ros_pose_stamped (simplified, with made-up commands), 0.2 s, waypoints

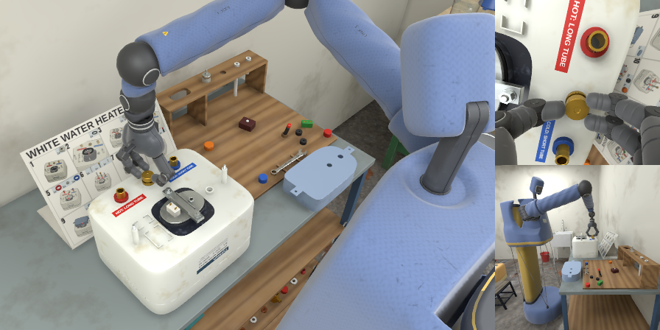R 685 99 220, 3 -2 -100, 96 27 3, 23, tips 0 -26 160, 15 19 160, -15 20 160. Base. Camera -83 527 1113, 50 -51 -70, -67 -74 7
pose: {position: {x: 0.6851, y: 0.0990, z: 0.2198}, orientation: {x: 0.604, y: 0.797, z: 0.002, w: 0.020}}
gripper: {position: 0.0234}
thumb: {thumb_x: 0.0000, thumb_y: -0.0264, thumb_z: 0.1599}
index: {index_x: 0.0152, index_y: 0.0194, index_z: 0.1599}
middle: {middle_x: -0.0152, middle_y: 0.0197, middle_z: 0.1601}
base: {forward: 0.0000, left: 0.0000, turn_left: 0.000}

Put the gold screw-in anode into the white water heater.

pose: {position: {x: 0.6855, y: 0.0990, z: 0.2194}, orientation: {x: 0.604, y: 0.797, z: 0.001, w: 0.020}}
gripper: {position: 0.0320}
thumb: {thumb_x: 0.0000, thumb_y: -0.0314, thumb_z: 0.1599}
index: {index_x: 0.0152, index_y: 0.0255, index_z: 0.1599}
middle: {middle_x: -0.0152, middle_y: 0.0258, middle_z: 0.1601}
base: {forward: 0.0002, left: 0.0000, turn_left: 0.000}
